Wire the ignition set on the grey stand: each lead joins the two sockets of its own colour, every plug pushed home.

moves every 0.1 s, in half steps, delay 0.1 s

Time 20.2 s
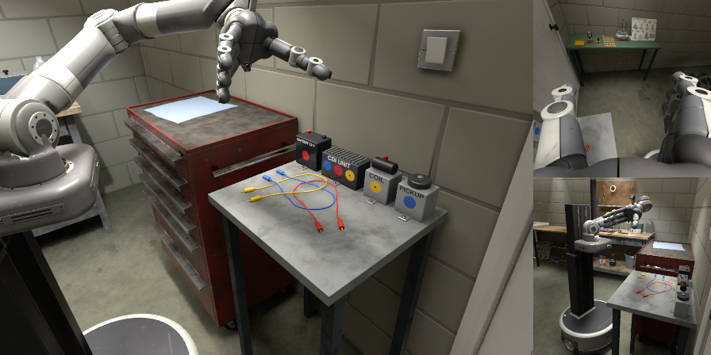C528 R506531392535536414408494460152t500408676i530590678m500590678r470590678e392517493

hold
B503500495
B510500481
R502502499 B518499463
B526499448
R504502495 B531498441
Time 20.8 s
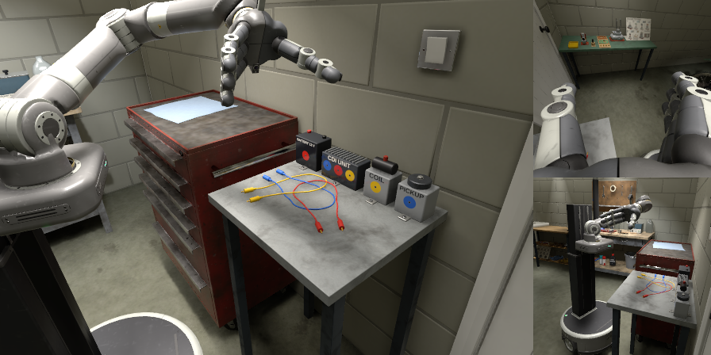C528 R511531380526536411405494470152t500408676i530590678m500590678r470590678e408517492

B533498437
B531498440
B526499449
B519499462
B511500479
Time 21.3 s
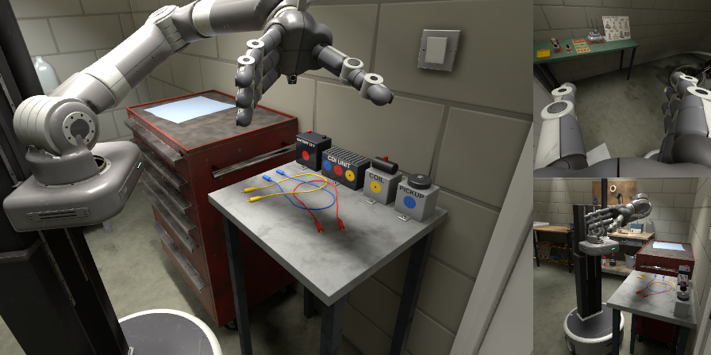C528 R518531353507537407401494490152t500408676i530590678m500590678r470590678e441517484

R497498503
B500500499
B501500498
B502500495
B503500493
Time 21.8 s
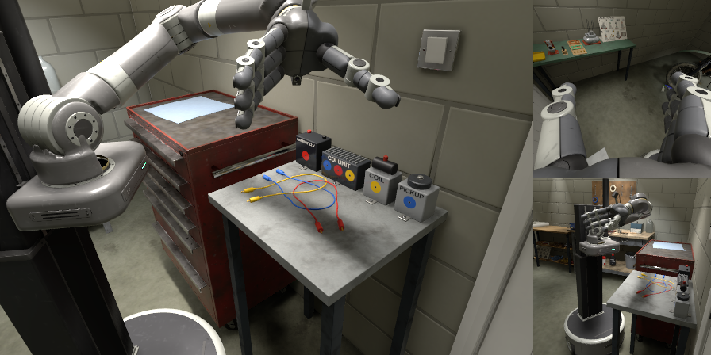C528 R518531351506536407401494491152t500408676i530590678m500590678r470590678e443517483

B504500492
B505500491
B505500490
B506500489
B506500488
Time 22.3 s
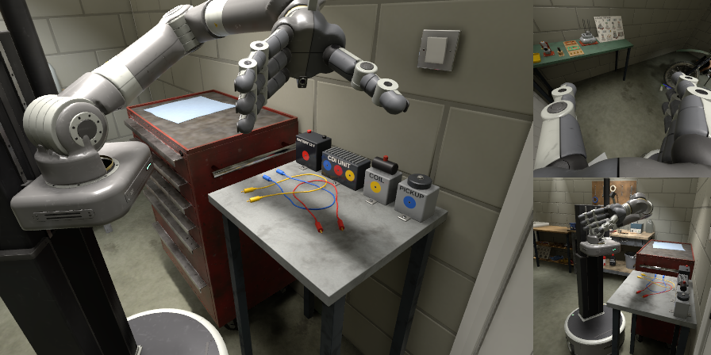C528 R519531346503536407400494495152t500408676i530590678m500590678r470590678e449517481

B507500487
B507500485
B508500484
B508500484
B509500484
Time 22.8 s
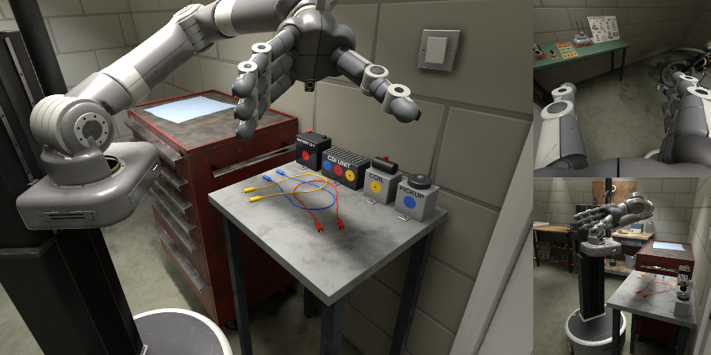C528 R519531340498536407400494500152t500408676i530590678m500590678r470590678e455517478

B509500483
B509500483
B508500483
B509500482
B509500482
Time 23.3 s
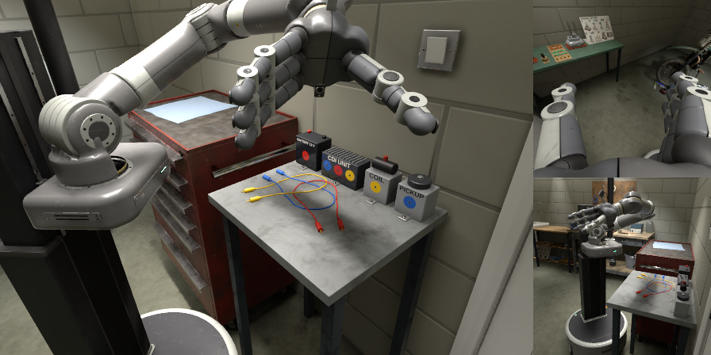C528 R520531331492536407400494507152t500408676i530590678m500590678r470590678e464517474

B509500483
B508500483
B508500483
B508500484
B508500485
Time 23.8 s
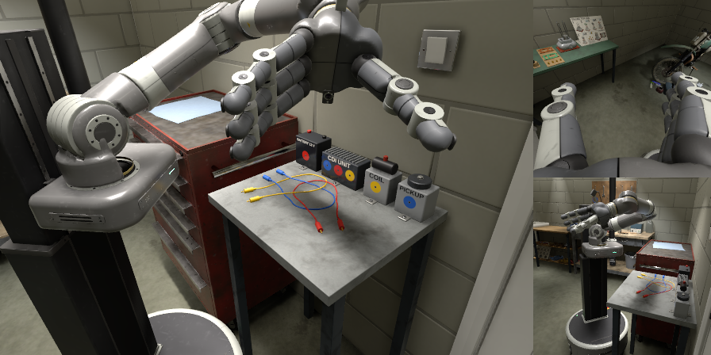C528 R519531322485536408401494514152t500408676i530590678m500590678r470590678e475517467

B508500486
B507500487
B506500488
B505500489
B505500490
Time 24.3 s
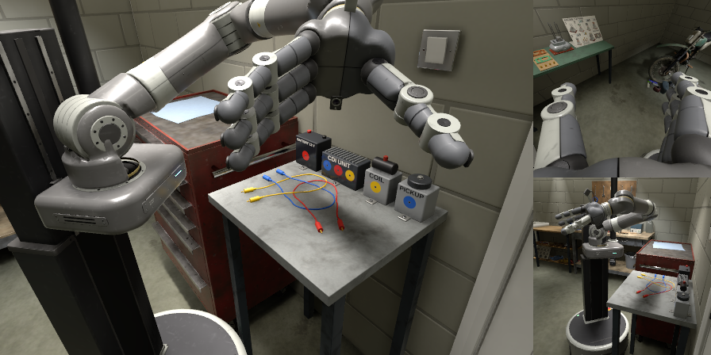C528 R518531316481536409402494518152t500408676i530590678m500590678r470590678e481517463

B505500492
B504500493
B503500494
B502500496
B501500498
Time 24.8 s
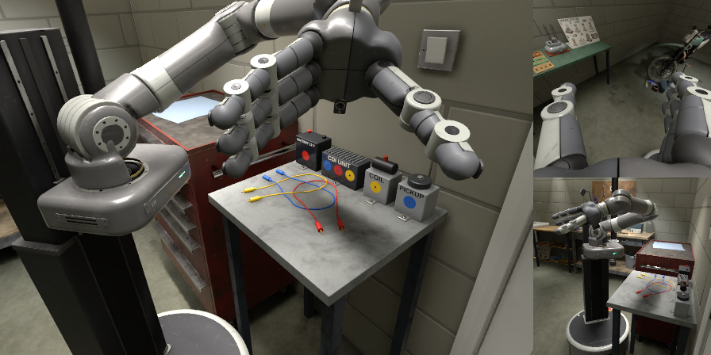C528 R518531312478536409402494521152t500408676i530590678m500590678r470590678e485517460

hold
hold
hold
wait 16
Ri500505498r500505498
Ri500516492r500516492
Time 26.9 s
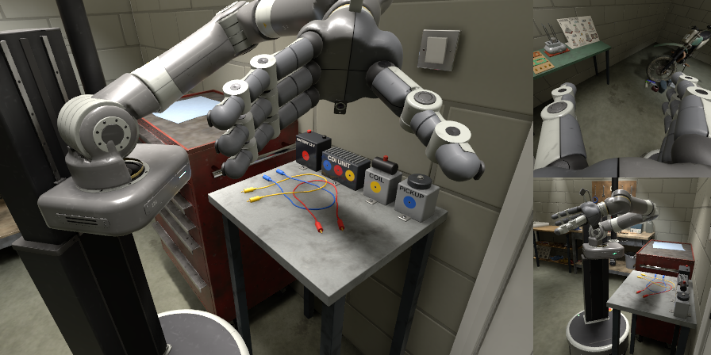C528 R518531312478536409402494521152t500408676i530590678m500590678r470590678e485517460

Ri500522488r500522488
Ri500522486r500522486
Ri500516489r500516489
Ri500512491r500512491
Ri500508494r500508494
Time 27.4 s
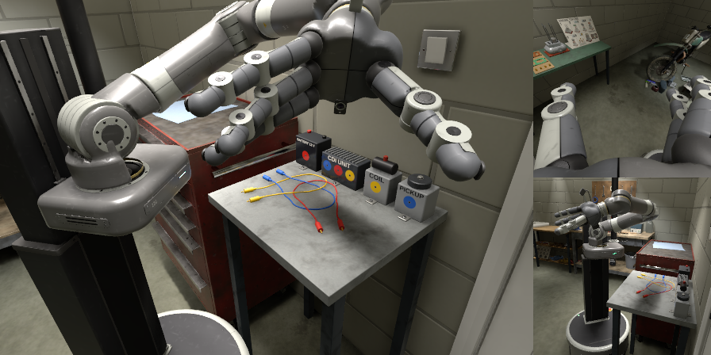C528 R518531312478536409402494521152t500407676i530616663m500590678r470616663e485517460

Ri500505496r500505496
hold
hold
R499502498501500502500
R499504498503498505500
R499506496503498505500
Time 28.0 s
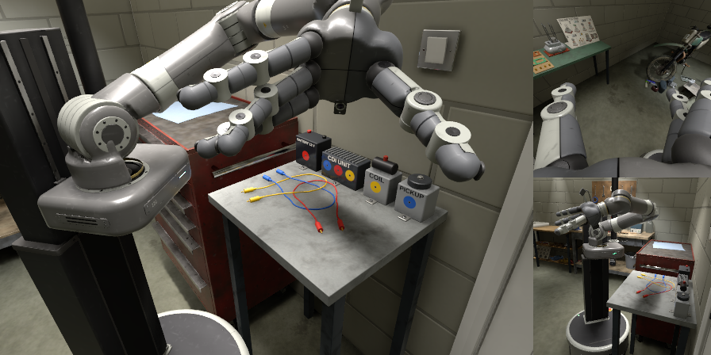C528 R518531312478537410402494521152t500407676i530625657m500590678r470625657e485517460

R497508495504498507500
R497512495506498510500
R496514493507496512500e504496493
R496516493508494515500e502494494
R496518493510494515500e503490490
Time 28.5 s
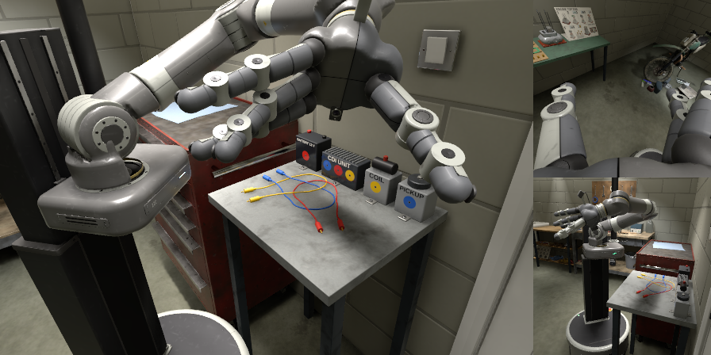C528 R517534310477539411403483517152t500407676i530625657m500590678r470625657e486515458

R496520491510494515500
R495522488512494518500
R492526490513492522500
R494526490515490523500e502484484
R494528490515488523500e502486484
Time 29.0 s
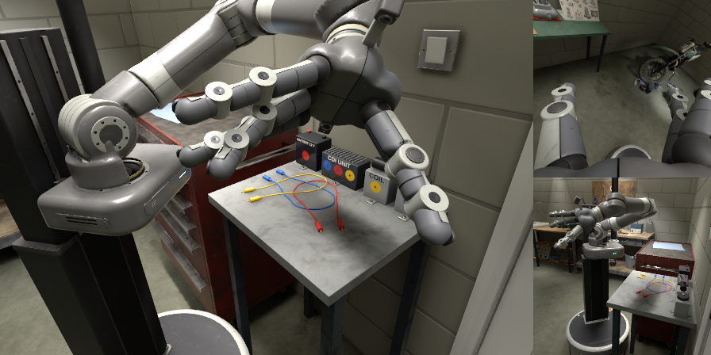C528 R516541307475545414407464508152t500407676i530625657m500590678r470625657e486510454

R494528490516488525500e501482482
R492530490518488526500e502478478
R494532490520486526500e500478477
R494534492519484528500e500478477
R494534492521482529500e498476477
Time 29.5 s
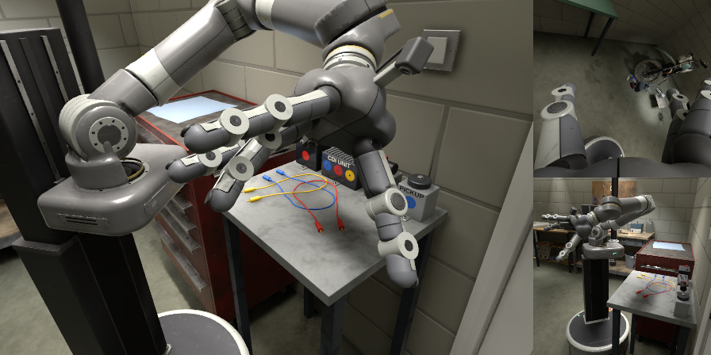C528 R514549305474551418417444491152t500407676i530625657m500590678r470625657e487506449

R493536494521480529500e497474474
R493536494523478529500e497474474
R495534496523478529500e497474472
R497536497523476529500e495472472
R496536499525474530500e494472469
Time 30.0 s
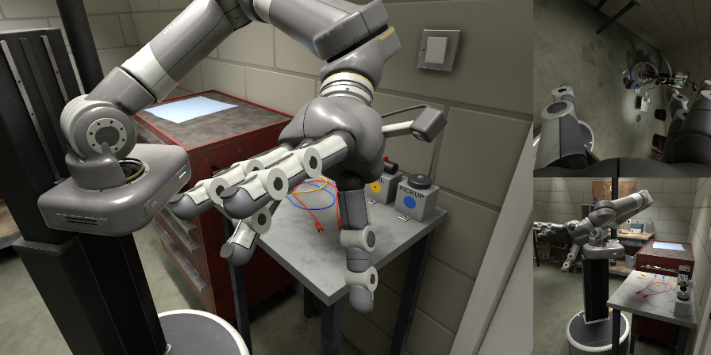C528 R513559304473560424441428464152t500407676i530625657m500590678r470625657e486500442

R498534501525472530500e492472469
R499534502525470530500e492472469
R499534504527468530500e490470468
R500532506527466530500e488470468
R502530507526464528500e486470467
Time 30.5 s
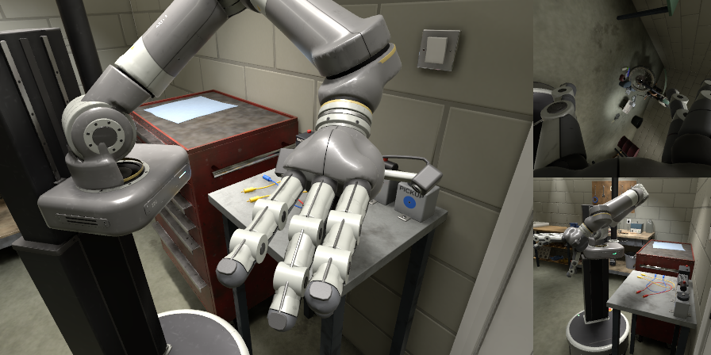C528 R512569304474569432477428435152t500407676i530625657m500590678r470625657e485493434

R504528509526462528500e486470467
R504526509526460528500e484472467
R506526510526458526500e482472466
R509524513525458523500e480472468
R510520515525456523500e480472468
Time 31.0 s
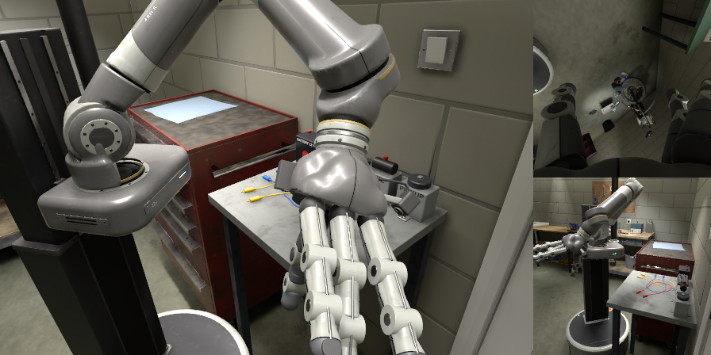C528 R514577307478579442528448419152t500407676i530625657m500590678r470625657e480484423

R510516517523454523500e477472469
R510512515521454520500e475472468
R512510518521452520500e474474468
R514508518521450520500e474474468
R518506519520448518500e473474470
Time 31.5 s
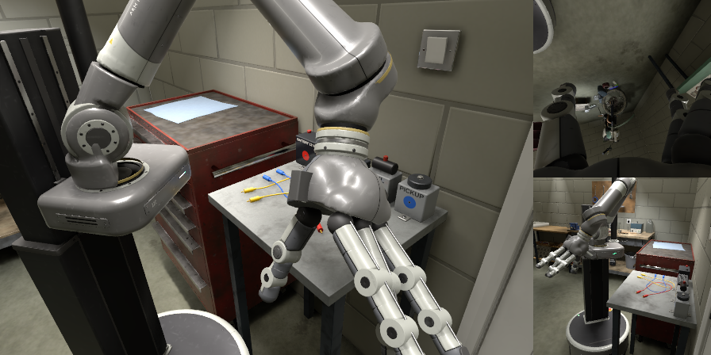C528 R517582312485586451571475434152t500407676i530625657m500590678r470625657e473476415

R517502521519448515500e471476471
R516500523517448515500
R520498526515446514500
R521496529513446514500
R522496535513446512500
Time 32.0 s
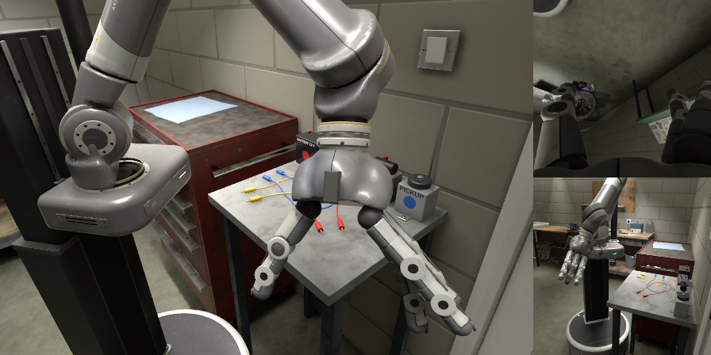C528 R522582318493591458596494471152t500407676i530625657m500590678r470625657e467471409

R524496542513444512500
R526498549511442511500
R528498557512442509500
R527498568512442509500
R528500580512442508500
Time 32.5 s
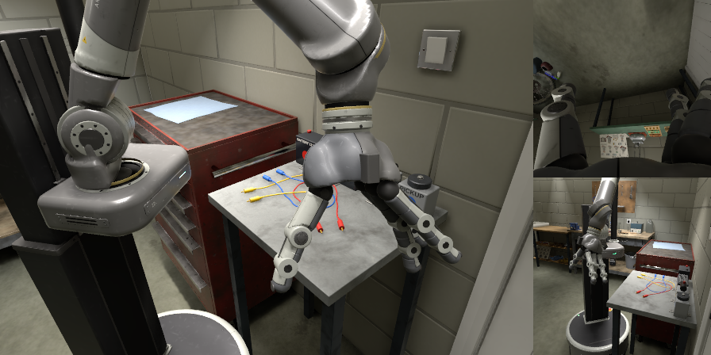C528 R530581333504595469595507531152t500407676i530625657m500590678r470625657e456466403

R527502592512440508500
R526502602512438508500
R521504612512438508500
R515502618511438507500
R511500619511440505500
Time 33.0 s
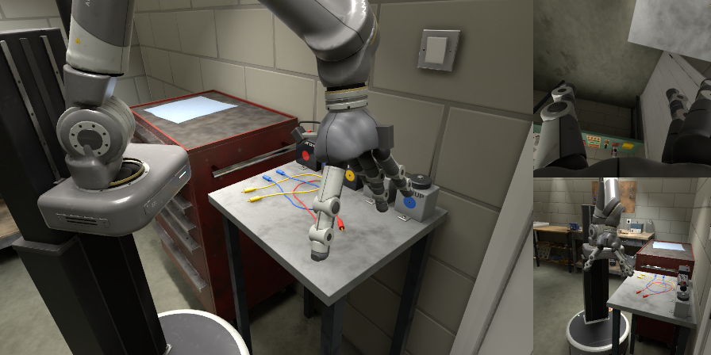C528 R536582357510598482565508576152t500407676i530625657m500590678r470625657e451463402

R505498619511440505500
R497496615509440505500
R493492610508442502500e474492495
R487490606508446502500e475492493
R483490599508448502500
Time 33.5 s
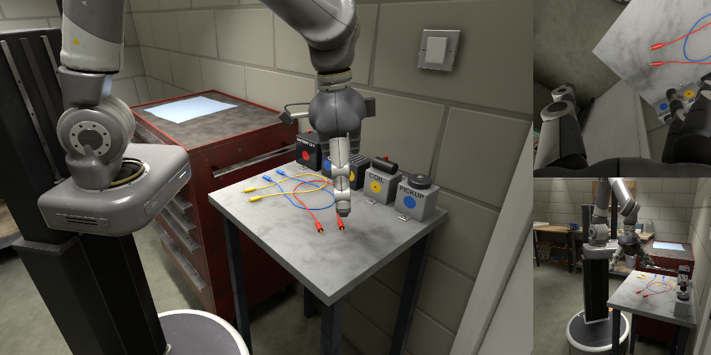C528 R536581390512599496512503599152t500407676i530625657m500590678r470625657e444461403

R480490594506448500500
R478490589504450499500
R475490582504452501500
R476490574504456501500
R475490570504458499500
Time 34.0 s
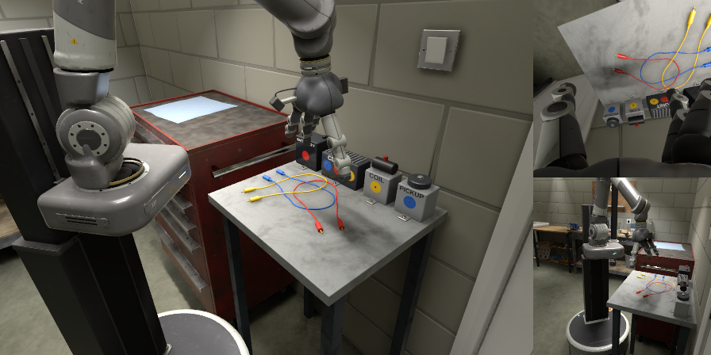C528 R530578416511599505464499593152t500407676i530625657m500590678r470625657e438460404

R472490565502460499500
R472490559501462498500
R473492555502466499500
R472492548502468499500
R474492541501472498500
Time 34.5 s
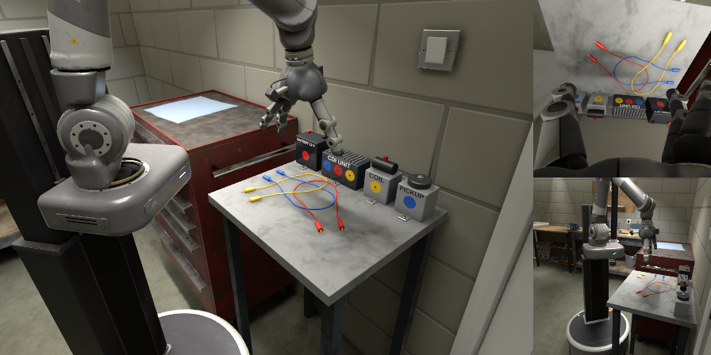C528 R523576433510599511432499573152t500407676i530625657m500590678r470625657e433459405

R477494537500474500500
R478496533500476500500
R482496528500480500500
R483496522500484500500
R486498519502486499500
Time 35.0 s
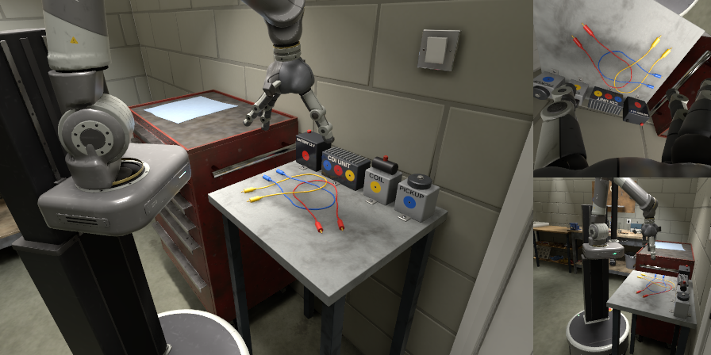C528 R516574444508599513415500553152t500407676i530625657m500590678r470625657e429458405

R488498513502490499500
R491498510500492500500
hold
R499500502
hold
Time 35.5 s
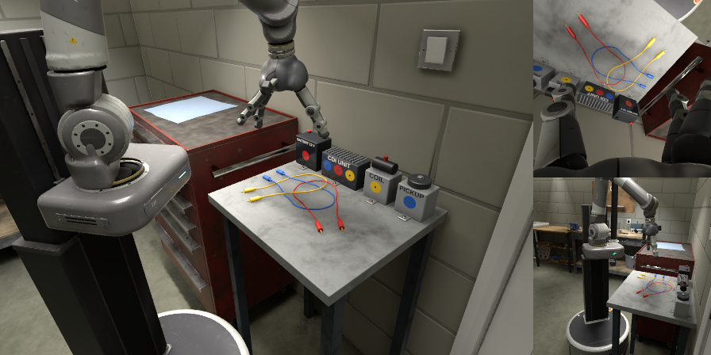C528 R514574447507599514412500547152t500407676i530625657m500590678r470625657e428458405

hold
R500500500
Rt500501500m500499500
R499500502500496500500t500509500m500491500
R499502502500490500500t500512500m500488500
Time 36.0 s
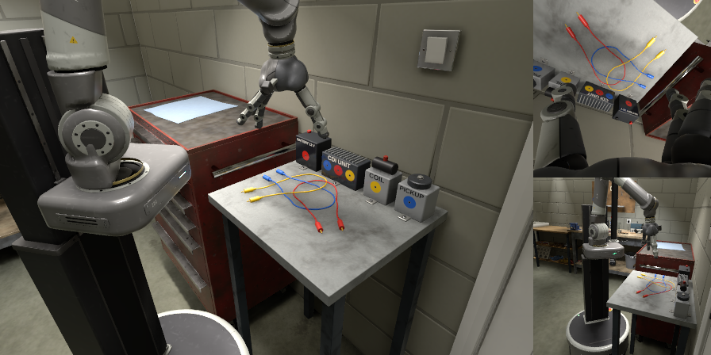C528 R514574447507599514411500546152t500408676i530625657m500589678r470625657e428458405

R500506506499486502500t500511499m500489499
R499512510499484502500t500509499m500490499
R500516515499482502500t500507500m500489500
R500520516499480502500t500507500m500488500
R499522520499480502500t500507500m500488500
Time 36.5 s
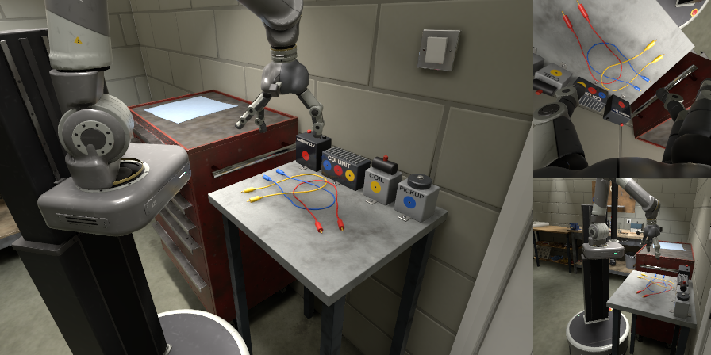C528 R513577450503599514405499531119t500425676i530625657m500567678r470625657e433459407

R499522520499482502500t500507500m500488500
R497522520499482502500t500508499m500488500
R499522520500482500500t500508499m500488500
R498522522500484500500t500509500m500488497
R498522522499484502500t500509500m500488491
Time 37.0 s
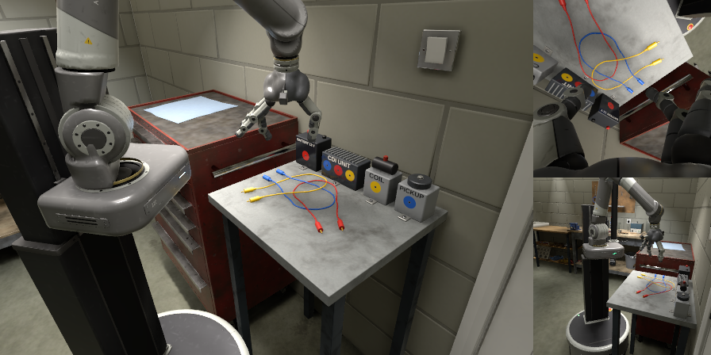C528 R513583455500599514401498515092t500435676i530625657m500551678r470625657e438460409

R499524520499484502500t500510500m500487484
R499524518499486502500t500510500m500488486
R497522520499486502500t500510500m500489492
R498520522500484500500t500511493m500490497
R499522520500486500500t500512488m500494499
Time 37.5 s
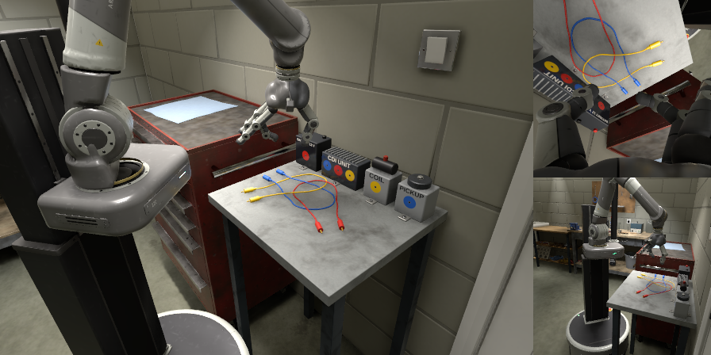C528 R512590462496599512400496499054t500451675i530625657m500529661r470625657e447463413

R499524520500486500500t500512484m500494499
R499524520499486502500t500512488m500495500
R499522520499486502500t500509493e531512502
R499522520500486500500t500507497e532512496
R499522518500486500500t500505500e531512500
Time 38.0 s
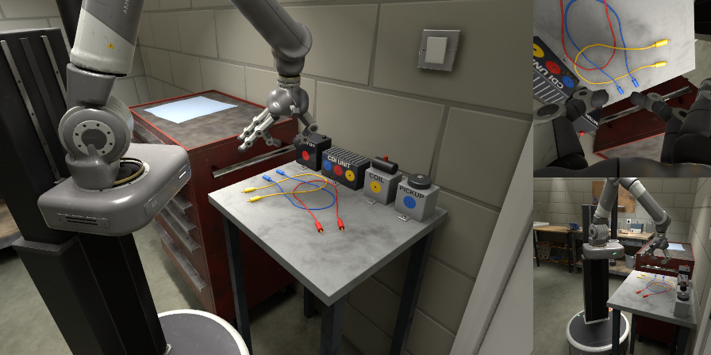C528 R512596467493599511401495487031t500468658i530625657m500522660r470625657e453465414

R497522520499484502500t500505501e530514504
R498524522499486502500t500503500m500499499e530516504
R499524520500486500500t500505498i500497502m500493496r500497502e530516504
R499522520500486500500t500504500i500500499m500499500r500500499e528514504
R497522520498486499500t500504499i500498501m500495498r500498501e529516506
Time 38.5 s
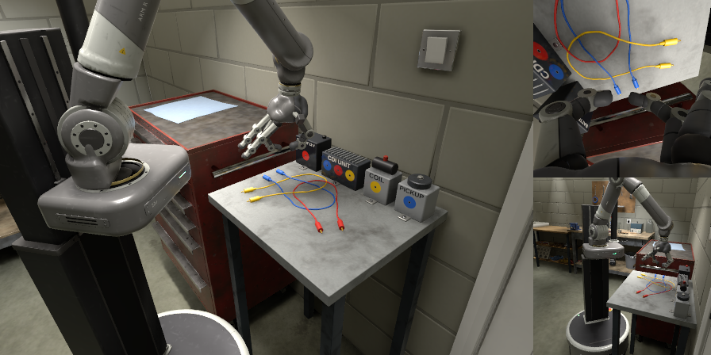C528 R511602473491599509404494473021t500474657i530623659m500518658r470623659e461469415

R499524520498486499500t500508497i500495504m500490495r500495504e529518506
R499524520500486500500t500501501i500502499m500503502r500502499e529518506
R499522520499486502500i500503498m500507503r500503498e529518506
R499522518499486502500e529520508
R497524520500486500500e527520507
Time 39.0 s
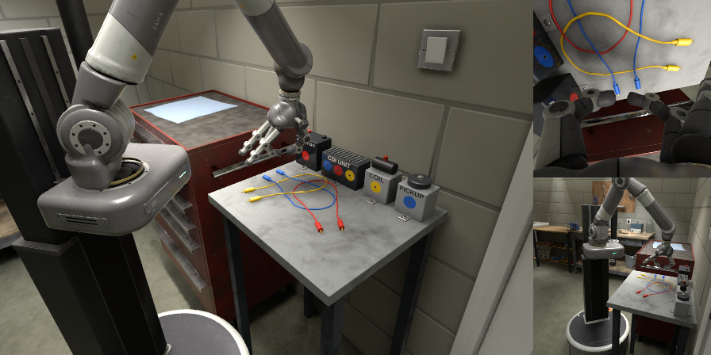C528 R511609479489599506409492459019t500477658i530624657m500520659r470624657e471475418

R497524520498484499500t500499500e528522505
R499522520498484499500e529524506
R499524520500484500500e529524506
R497524520500484500500e530526504
R499524518498484499500e532528503
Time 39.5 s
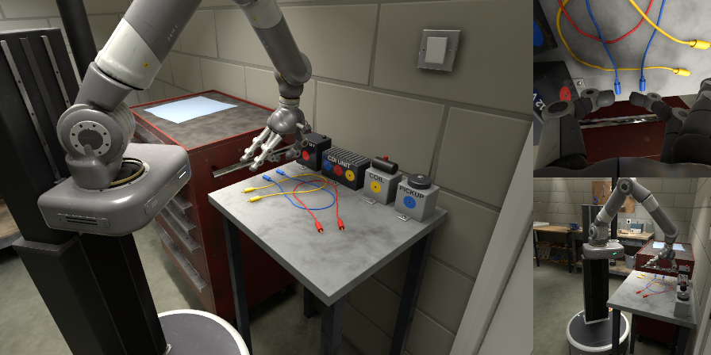C528 R510616484488599503417491446021t500477658i530624657m500522660r470624657e479482419

R499524518498482501500e535530501
R498522514499486502500e529526502
R500516508500492500500e516518500
R499510504
R499504502500498500500
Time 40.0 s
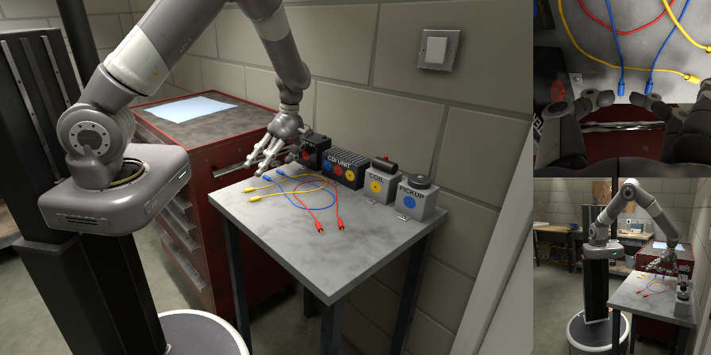C528 R510621488487599501423490437021t500477658i530624657m500522660r470624657e486488420

R500500500
hold
hold
R498502499
R496508501
R496510501
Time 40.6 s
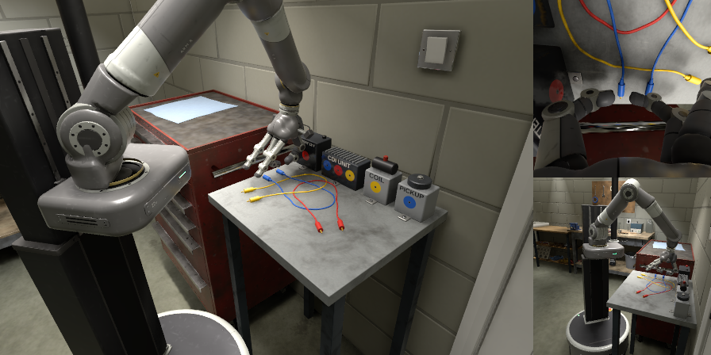C528 R510622488487599501423490437021t500477658i530624657m500522660r470624657e486488420

R496510501e509508498
R496510501e511508497
R498510501e509508498
R498510501e506508500
R498510501e506508500
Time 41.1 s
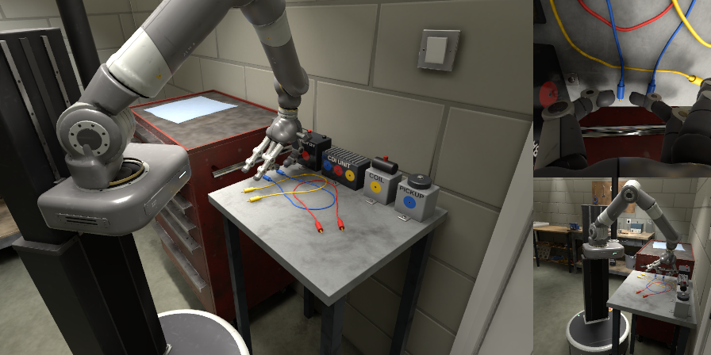C528 R509624488487599501423490437021t500477658i530624657m500522660r470624657e488490420

R498510499500502500500e507508498
R498512499e506508500
R498512499e506506502
R500510500
R500510500
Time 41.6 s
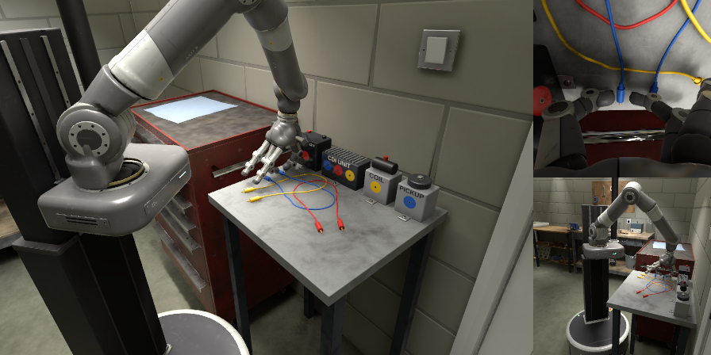C528 R508628488487599501423490437021t500477658i530624657m500522660r470624657e490492420

R500512500
R500510500
R500508500
R500506500
hold
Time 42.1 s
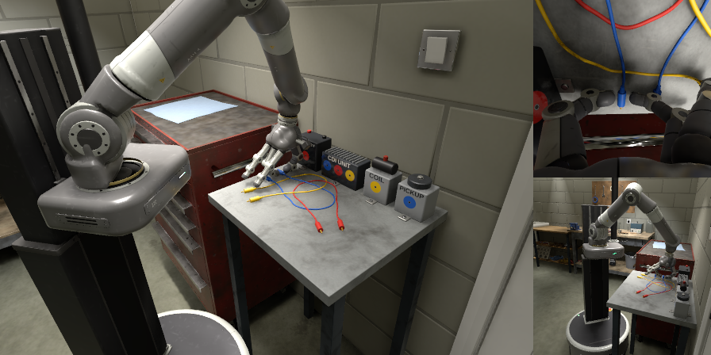C528 R509630488487599501423490437021t500477657i530624657m500522660r470624657e491494421

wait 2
R499504498t500504501m500496500
hold
Rm500495500
Rt500503501m500495500
Rm500496500
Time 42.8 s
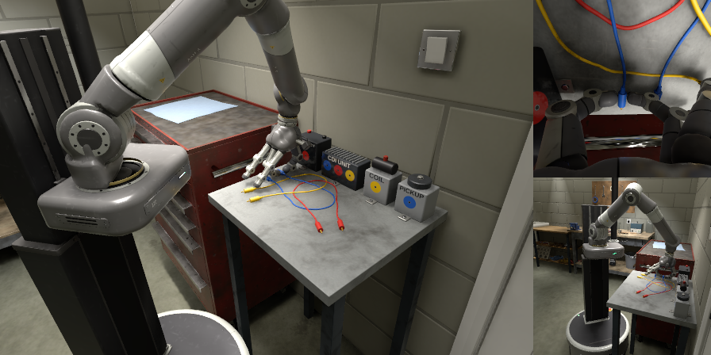C528 R509630488487599501423491437011t500481657i530624657m500516660r470624657e491494421

Rt500502501m500495500
Rt500501500m500495498
R496502499t500508495i500494505m500484490r500494505
R498498499t500514491i500493506m500475483r500493506
R498490499t500516490i500492506m500474481r500492506
